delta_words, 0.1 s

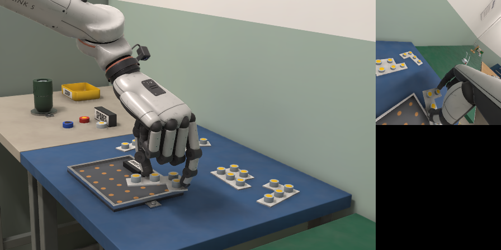R -29 376 923, 2 100 0, 84 -2 -54, 42, tips 21 24 177, 21 111 178, 9 63 92, -15 60 82, -31 59 74. Base. Camera 449, 1 29 96, 100 -4 0

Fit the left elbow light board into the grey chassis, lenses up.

R left 4 down 1 away 10 cw 9 tipleft 1 close 16t501506499i501493499m500500501r500500500l501500500 B500500500
